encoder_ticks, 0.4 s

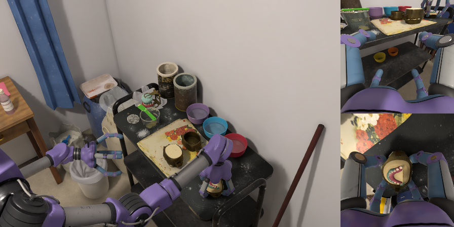R joints 44 13 52 55 -120 121, 709 -376 821, 0 8 -100, 4 -100 -8, 88, tips 0 -53 178, 55 0 178, 0 55 178, -54 0 178. L joints -9 3 86 106 -50 49, 580 98 771, 71 -68 -18, -40 -60 70, 153, tips 0 86 179, 86 0 179, 0 -86 179, -86 0 179. Camera -30 -912 2176, 49 51 -71, 67 -74 -6
2545,2191,2640,2669,685,3428,88,0,-53,178,55,0,178,0,55,178,-54,0,178,1941,2081,3023,3252,1476,2605,153,0,86,179,86,0,179,0,-86,179,-86,0,179

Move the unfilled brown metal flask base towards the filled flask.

2544,2194,2663,2696,650,3452,72,0,-43,176,39,0,174,0,39,174,-39,0,175,1941,2081,3023,3253,1476,2605,153,0,86,179,87,0,179,0,-86,179,-86,0,179
